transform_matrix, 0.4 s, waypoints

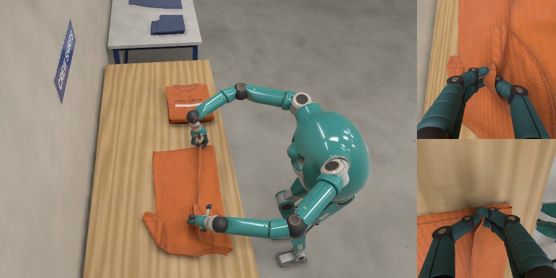R 588 -274 830, -24 -2 -97, -97 0 24, 0, tips 0 -17 142, 12 -8 143, -12 -3 145. L 711 237 866, 43 -56 -70, -81 9 -57, 0, tips 0 6 146, 12 -4 147, -12 -5 148. Base. Camera 821 1155 2375, -13 -68 -72, -99 15 3
right matrix: 0.004 -0.971 -0.240 0.588 -1.000 0.001 -0.018 -0.274 0.017 0.240 -0.971 0.830; gripper: 0.000; thumb: 0.000 -0.017 0.142; index: 0.012 -0.008 0.143; middle: -0.012 -0.003 0.145
left matrix: -0.389 -0.813 0.433 0.711 -0.820 0.092 -0.565 0.237 0.420 -0.575 -0.703 0.866; gripper: 0.000; thumb: 0.000 0.006 0.146; index: 0.012 -0.004 0.147; middle: -0.012 -0.005 0.148
base: 0.000 0.000 0.000

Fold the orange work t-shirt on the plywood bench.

right matrix: 0.004 -0.971 -0.241 0.588 -1.000 0.001 -0.019 -0.274 0.018 0.241 -0.970 0.830; thumb: 0.000 0.002 0.133; index: 0.012 -0.021 0.134; middle: -0.012 -0.021 0.133
left matrix: -0.457 -0.784 0.421 0.680 -0.786 0.134 -0.604 0.235 0.416 -0.607 -0.677 0.901; thumb: 0.000 -0.025 0.126; index: 0.012 0.020 0.134; middle: -0.012 0.020 0.133
